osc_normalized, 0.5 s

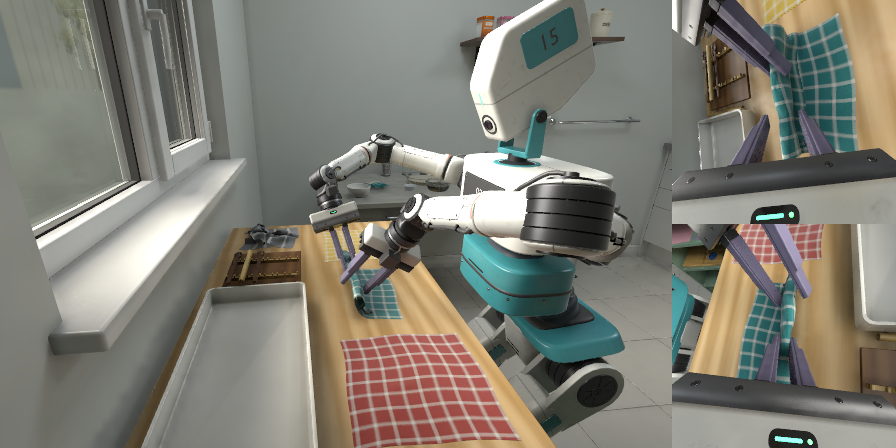R 458 -40 51, -24 52 -82, 96 2 -27, 16. L 456 53 58, 46 -39 -80, -87 -2 -49, 52. Base. Camera 561 803 485, -7 -94 -34, -100 8 -1

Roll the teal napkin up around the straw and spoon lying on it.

[0.011, -0.001, 0.014, 0.012, -0.547, -0.001, 0.80, 0.023, -0.003, 0.009, -0.060, 0.522, -0.027, 0.19, 0.000, 0.000, 0.000]
